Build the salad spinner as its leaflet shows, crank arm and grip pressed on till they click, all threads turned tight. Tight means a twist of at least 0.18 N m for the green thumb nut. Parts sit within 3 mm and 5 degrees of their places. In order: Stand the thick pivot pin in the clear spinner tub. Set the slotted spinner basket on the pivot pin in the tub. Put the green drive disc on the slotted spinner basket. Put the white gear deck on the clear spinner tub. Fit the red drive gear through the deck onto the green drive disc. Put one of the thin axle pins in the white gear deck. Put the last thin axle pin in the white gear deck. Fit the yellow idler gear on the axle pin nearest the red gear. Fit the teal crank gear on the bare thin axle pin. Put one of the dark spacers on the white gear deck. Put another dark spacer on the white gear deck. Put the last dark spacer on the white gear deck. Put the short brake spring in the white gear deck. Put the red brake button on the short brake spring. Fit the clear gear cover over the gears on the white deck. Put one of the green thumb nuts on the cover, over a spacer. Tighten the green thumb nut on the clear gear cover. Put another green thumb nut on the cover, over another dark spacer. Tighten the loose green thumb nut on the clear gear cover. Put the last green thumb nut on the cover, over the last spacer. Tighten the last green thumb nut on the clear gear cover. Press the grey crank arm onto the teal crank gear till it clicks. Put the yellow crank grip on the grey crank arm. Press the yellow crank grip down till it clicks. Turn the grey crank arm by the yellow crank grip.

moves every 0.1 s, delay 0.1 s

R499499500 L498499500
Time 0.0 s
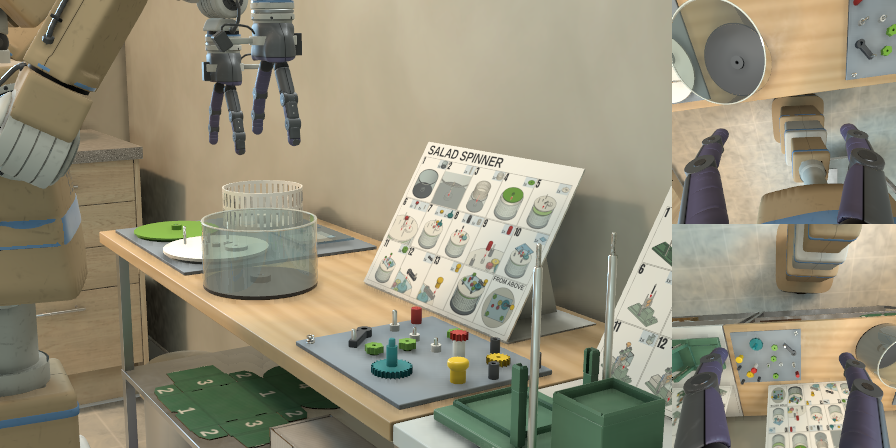C512 R478537592500600500460500592126t500426646i500574647e445470544 L453549660500600500540500408126t500575646i500426647e397476676

hold
R498499499
R498499499 L499499499
hold
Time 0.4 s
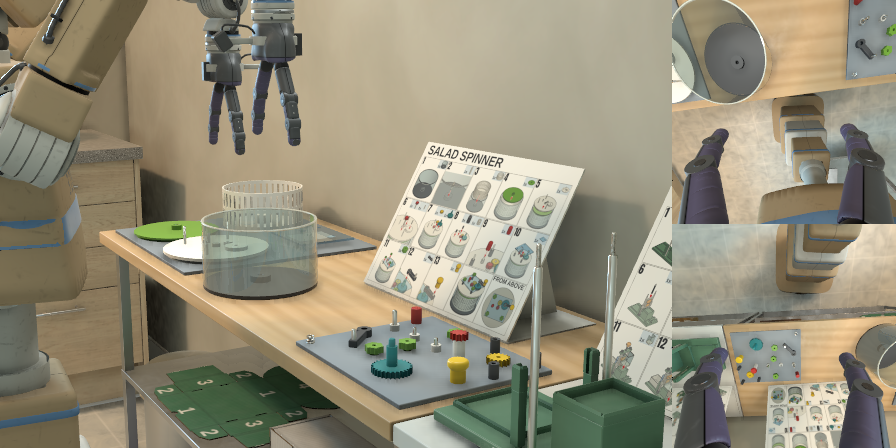C512 R478537592500600500460500592126t500426646i500574647e445470544 L453549660500600500540500408126t500575646i500426647e397476676

hold
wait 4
R499497499 L498497500
R499492499e505497503 L498492500e501495499
R498486500e508492503 L498486500e501488499
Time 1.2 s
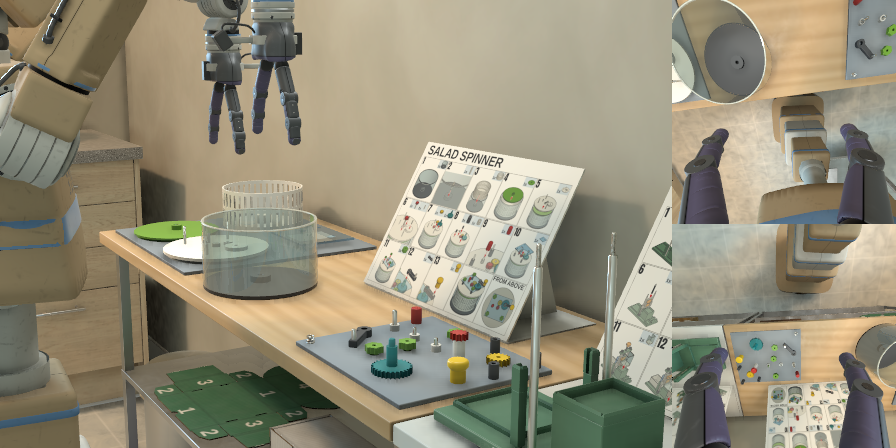C512 R478536592500600500460500592126t500426646i500574647e445469545 L453548660500600500540500408126t500575646i500426647e397475676

R498481500e508486504 L499480499e501482498
R498476500e504483506 L499476500e501479496
R498471499e500481508 L499471500e500477494
R498473500e500480507 L498473500e500478495
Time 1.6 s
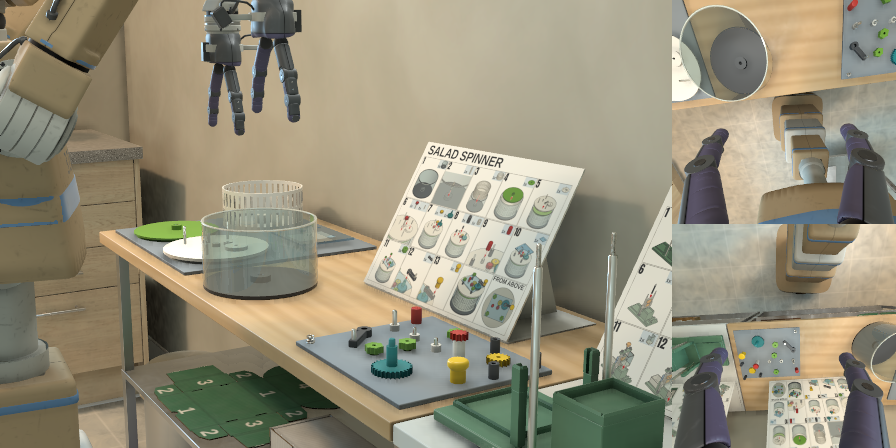C512 R478526592500600500460500592126t500426646i500574647e447462546 L453538660500600500540500408126t500575646i500426647e396466674

R499477500e501481504 L498477499e501480498
R499479500e501480503 L499479500e502480499
R499477500e499479503 L499476500e501479498
R498477499e499480503 L498477500e501480498
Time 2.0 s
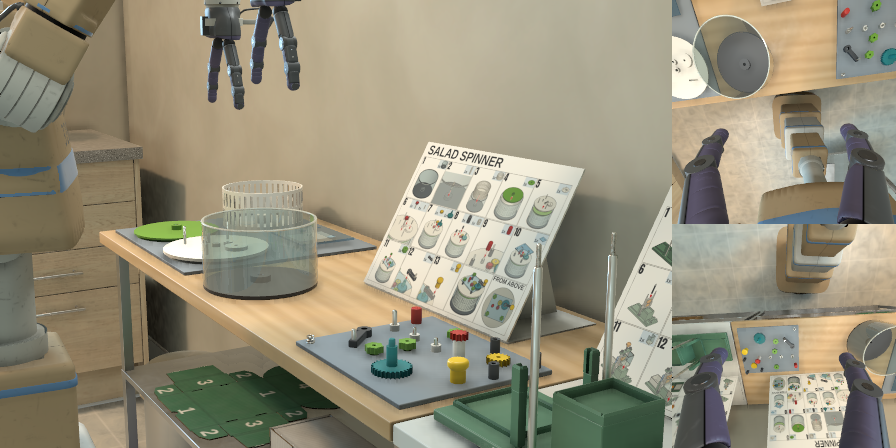C512 R478516592500600500460500592126t500426646i500574647e446453546 L453528660500600500540500408126t500575646i500426647e396457674

R498478499e501480502 L498478500e501480499
R498478500e501480503 L499478499e502480498
R499478500e501480503 L499478500e502480499
R499478500e501480502 L499478500e502480499
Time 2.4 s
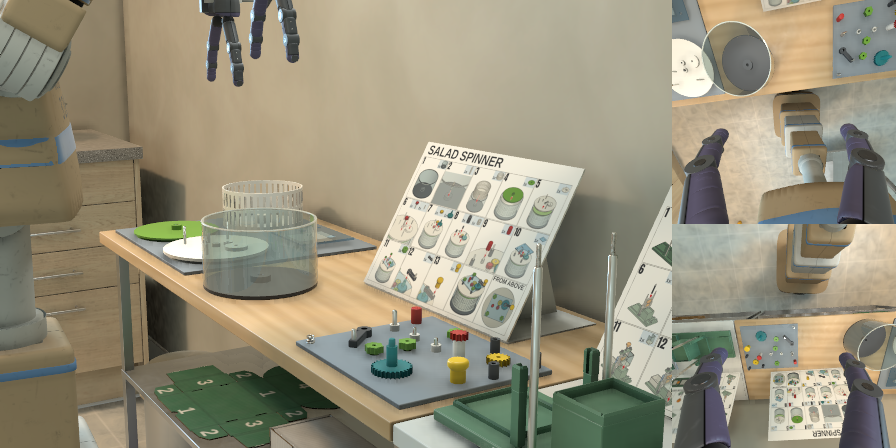C512 R478507592500600500460500592126t500426646i500574647e446444547 L453519660500600500540500408126t500575646i500426647e396448674

R499478499e501479502 L498478500e501479499
R498477499e500479502 L498477499e501479498
R498478499e501480502 L498478499e501480499
R498483500e504482500 L499482499e503482501
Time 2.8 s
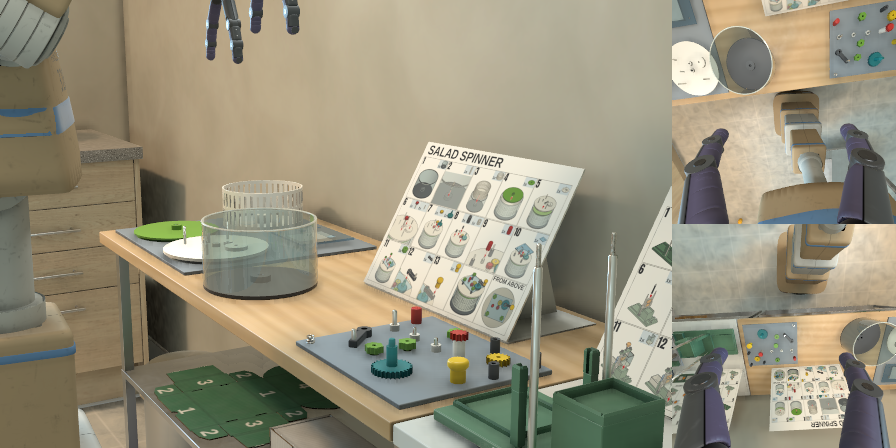C512 R478498592500600500460500592126t500426646i500574647e446434547 L453510660500600500540500408126t500575646i500426647e396438674

R498489500e505487499 L499489500e503487502
hold
hold
hold
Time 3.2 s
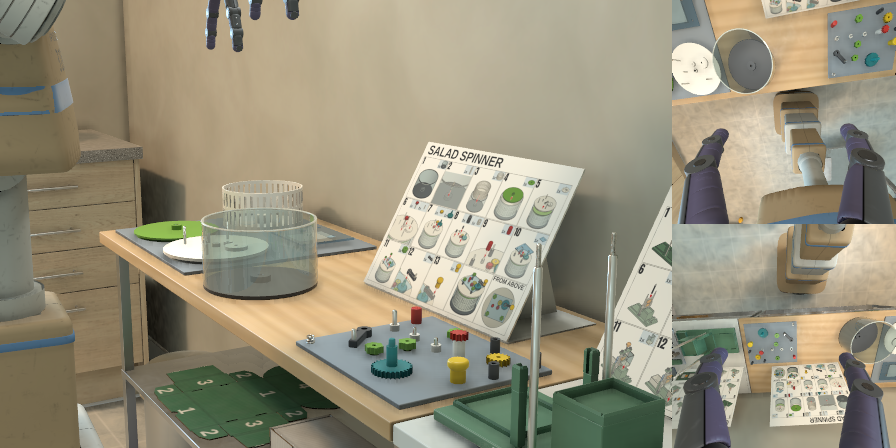C512 R478496592500600500460500592126t500426646i500574647e448431546 L453508660500600500540500408126t500575646i500426647e396435674

hold
hold
R507511489500501500500t500506500i500493500e508503490 L492507513501496499500t500493500i500507500
R516524478500503500500t500512500i500488500e515506477 L487516528503491499500t500488500i500512500
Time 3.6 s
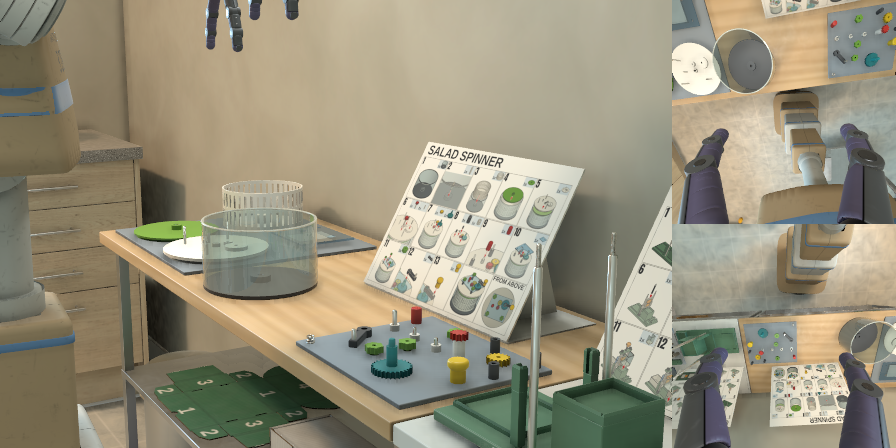C512 R479497591500600500460500592126t500427646i500572647e448431544 L452509662500600501542500409126t500573646i500427647e396435677

R524537469500504500500t500511500i500489500e522511469 L481525541504486499500t500488500i500512500
R528543463500505499500t500510499i500490499e526518467 L477531548504483499500t500491500i500511500
R529546460500505499500t500507500i500489500e528524468 L474533551504482498500t500493500i500511500
R528547459500505500500t500506500i500489500e527528469 L472534551505481498500t500495500i500511500
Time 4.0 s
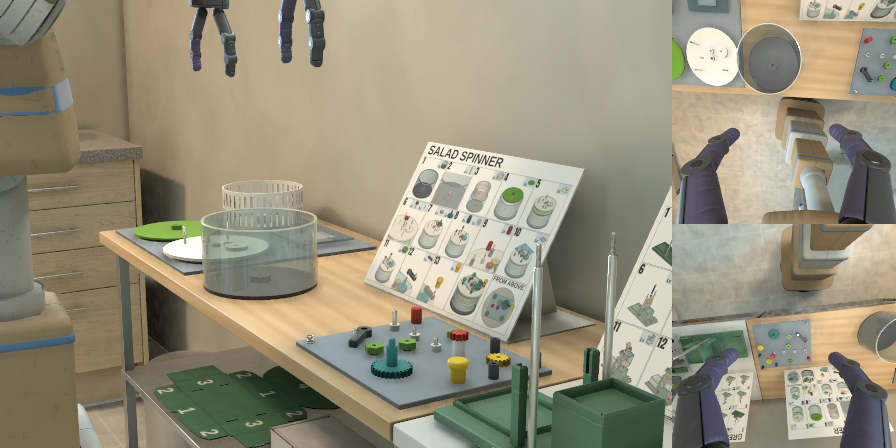C512 R491515576500600500467500594100t500441646i500557647e459438530 L444522682501600506562504421100t500559646i500443647e390439695

R527547457500505500500t500505500i500488500 L469534549506481497500t500495500i500511500
R526547456500505499500t500506500i500489500 L467534547505482497500t500494500i500511498
R524548454500505499500t500507500i500489500e519534470 L464535547505482497500t500493500i500511494
R521547453500505499500t500508500i500488500e517537470 L463535545505482496500t500492500i500511491
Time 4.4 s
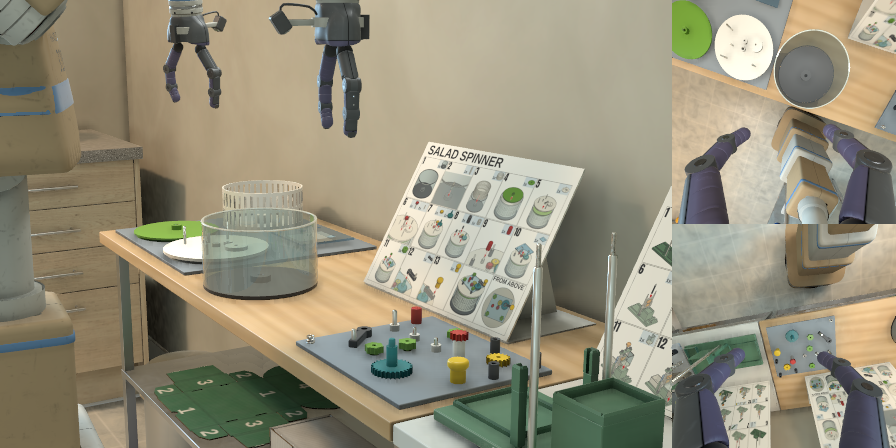C512 R502536558499600500473500596079t500448646i500544647e468451517 L431537703503599513581505441079t500552646i500457645e381447711

R519547451500505499500t500508500i500488500e513539470 L460536543505481496500t500492498i500506493e473530534
R517546451500505499500t500508500i500488500e509539472 L460535540505482496500t500492496
R514546450500505499500t500508500i500488500e506541472 L458535539505482496500t500492492i500500498
R513546448499505499500t500508500i500488500e503541472 L457534536505483495500t500492496i500505498e464535524
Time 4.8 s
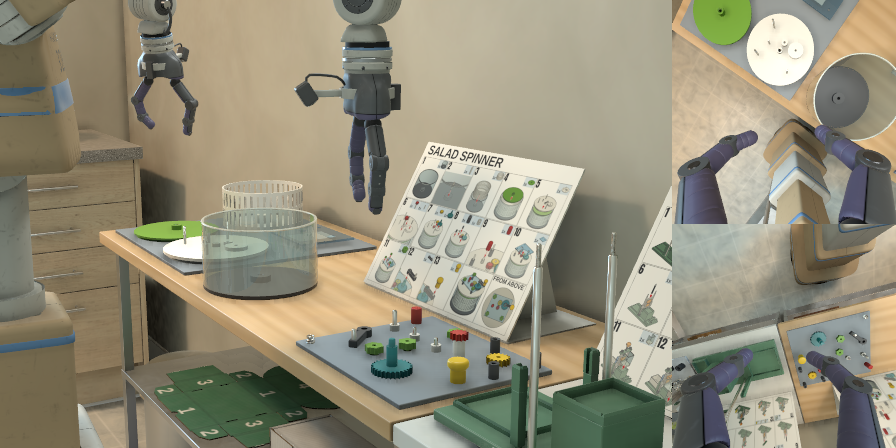C512 R510557537499600501480499598056t500458646i500531647e471468503 L414553721504598521594503465062t500541642i500463638e367460724

R510545448499505499500t500511500i500489500e499537476 L465526528504486496500t500486502i500520494e468535519
R508545448500505499500t500512500i500494500e497536479 L475518520503490497500t500500499i500499500e477525511
R509544448500505499500t500512500i500496500e496536482 L487509510t500496498i500505499
R508543448500505499500t500512500e496535486 Lt500489492i500511496
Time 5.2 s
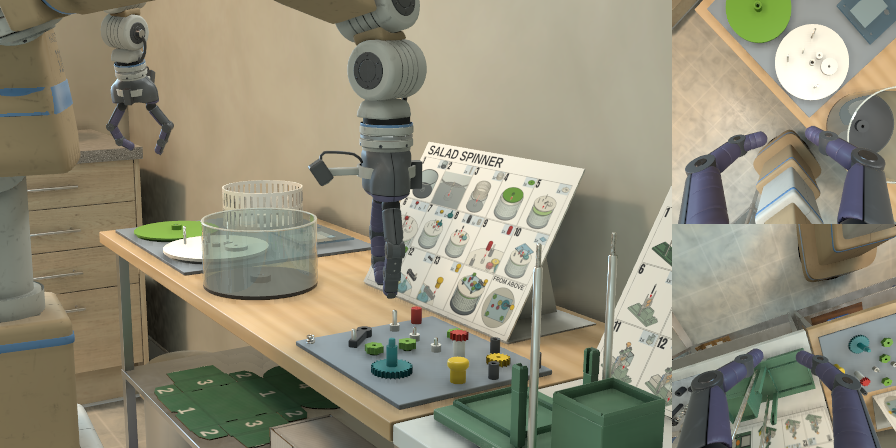C512 R514576515499600500488499599033t500471646i500521647e470483493 L403562730506597525598499480048t500535640i500470636e355471730

R507535457500504499500t500510497i500483494e498527494 Lt500503496i500493501
R504524471500503499500t500504500i500499500
R502511486t500501500 Lt500510500
R500503496i500508502
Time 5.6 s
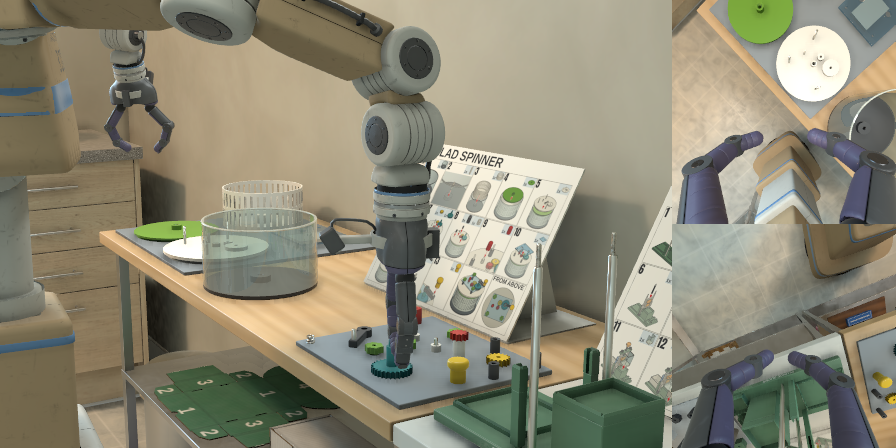C512 R516588502499600501492499600020t500479646i500516646e469491491 L403562729505597525598500480055t500537637i500465637e356471730

R499498501 L498499501
hold
hold
hold
R499497500 L498498500
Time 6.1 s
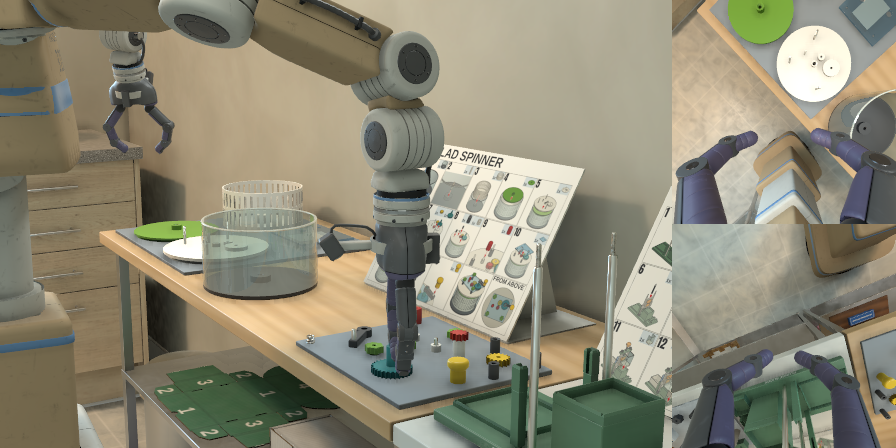C512 R516588502500600500492500600024t500479646i500520646e469491491 L403562730505597525598500480058t500537637i500463637e356471730

R498496501
L498498500
R498498500
hold
hold
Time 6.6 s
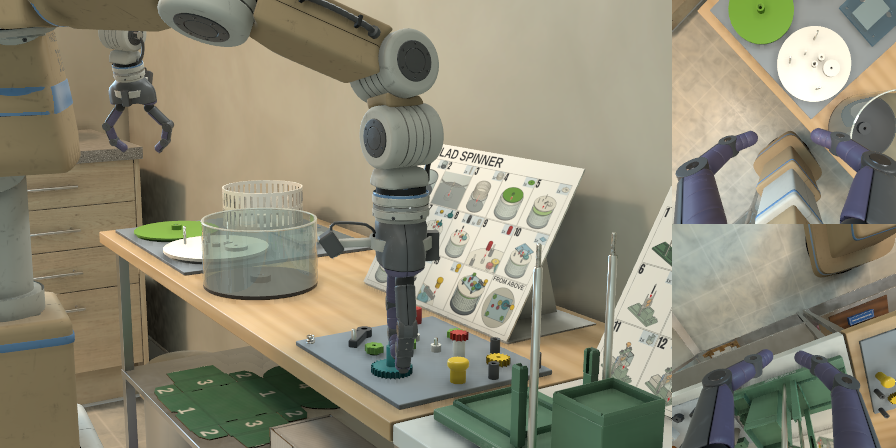C512 R516588502500600500492500600024t500479646i500520646e469491491 L403561730505597525598500480058t500537637i500463637e355471730

B501503503
B503512512
B506526525
L497501504 B508539537
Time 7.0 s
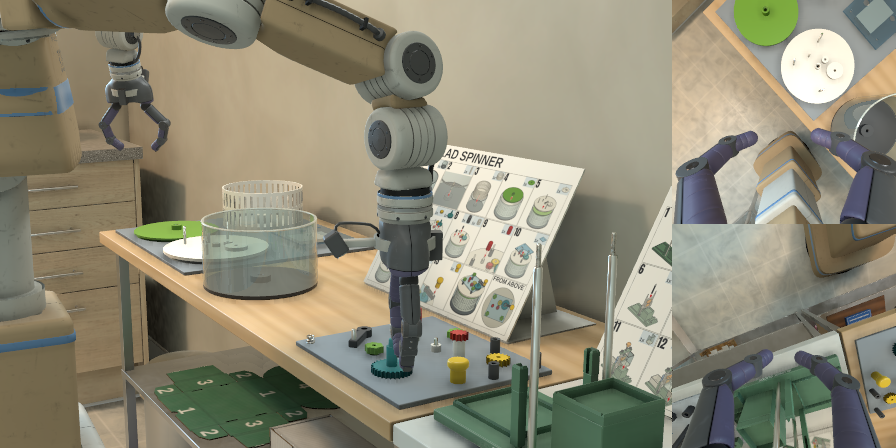C512 R518588511500600501489499599024t500479646i500520646e472491499 L398561734504596526599500483058t500537637i500463637e349471734

B511551549
B512557555
B512561559
B512561559
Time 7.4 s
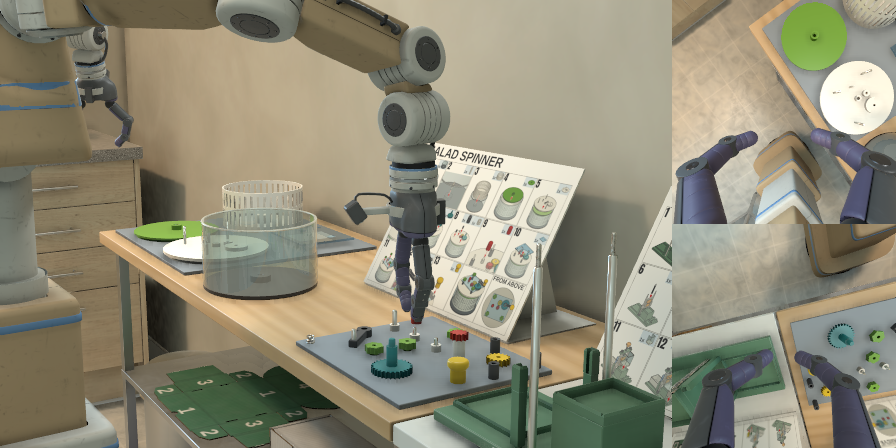C512 R523587552500600500475500597024t500479646i500520646e478491528 L373562758501597526600500496058t500537637i500463637e329471747

B512558557
B511552551
B509542541
B506530529
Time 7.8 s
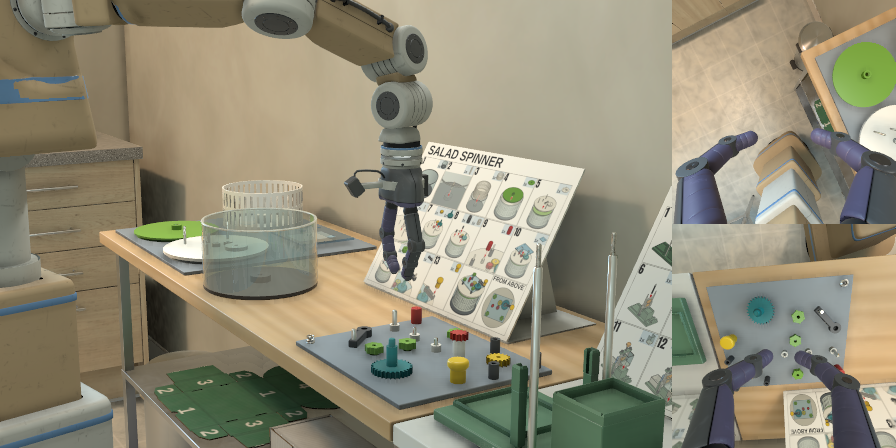C512 R521587603500600500459500591024t500479646i500520646e481491576 L339562780497597525599500513058t500537637i500463637e294471764

B503516515
hold
hold
hold
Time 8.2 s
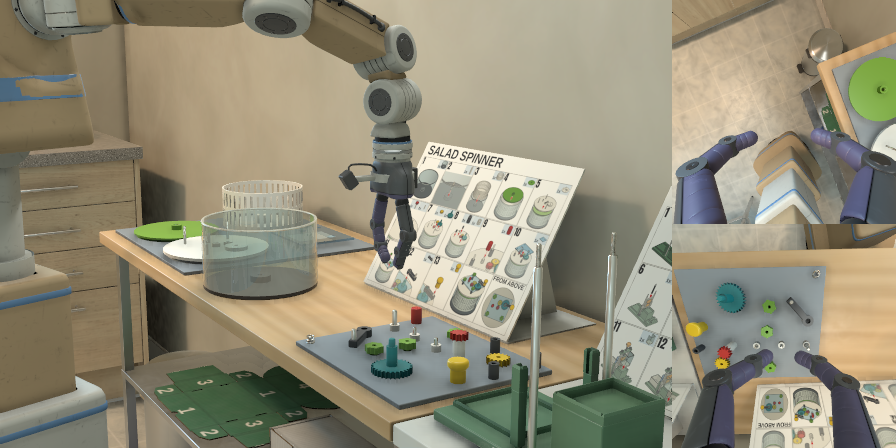C512 R520588610500600500457500590024t500479646i500520646e481491583 L334561782496597526599500516058t500537637i500463637e289470765

hold
hold
hold
hold
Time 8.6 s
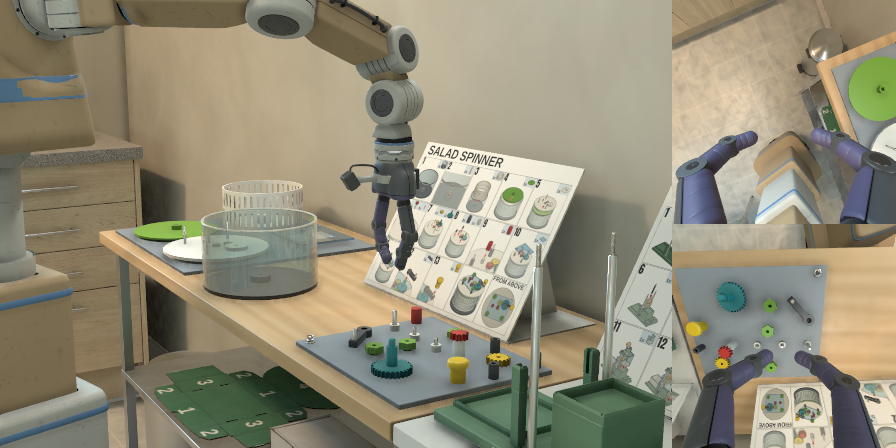C512 R520588610500600500457500590024t500479646i500520646e481491583 L333561782496597526599500516058t500537637i500463637e289471765

hold
R500508508500498500500
R501519519500495500500
R502528529500493500500
